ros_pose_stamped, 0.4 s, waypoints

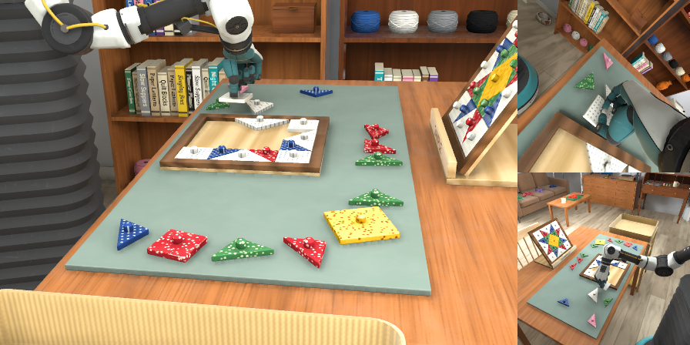R 503 -235 53, 0 0 -100, 30 95 0, 3, tips 18 33 106, 19 58 108, 7 45 64, -10 41 58, -21 41 52. Base. Camera 332 -1500 414, 15 91 -39, 98 -18 -3
pose: {position: {x: 0.5032, y: -0.2347, z: 0.0529}, orientation: {x: 0.152, y: 0.988, z: -0.001, w: 0.000}}
gripper: {position: 0.0030}
thumb: {thumb_x: 0.0178, thumb_y: 0.0334, thumb_z: 0.1061}
index: {index_x: 0.0187, index_y: 0.0580, index_z: 0.1078}
middle: {middle_x: 0.0066, middle_y: 0.0448, middle_z: 0.0641}
ring: {ring_x: -0.0099, ring_y: 0.0414, ring_z: 0.0577}
little: {little_x: -0.0215, little_y: 0.0410, little_z: 0.0522}
base: {forward: 0.0000, left: 0.0000, turn_left: 0.000}

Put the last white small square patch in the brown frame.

pose: {position: {x: 0.4579, y: -0.3056, z: 0.0516}, orientation: {x: 0.100, y: 0.995, z: -0.002, w: 0.000}}
gripper: {position: 0.0000}
thumb: {thumb_x: 0.0177, thumb_y: 0.0349, thumb_z: 0.1050}
index: {index_x: 0.0187, index_y: 0.0544, index_z: 0.1062}
middle: {middle_x: 0.0066, middle_y: 0.0443, middle_z: 0.0644}
ring: {ring_x: -0.0100, ring_y: 0.0415, ring_z: 0.0576}
little: {little_x: -0.0205, little_y: 0.0396, little_z: 0.0533}
base: {forward: 0.0002, left: 0.0000, turn_left: 0.000}
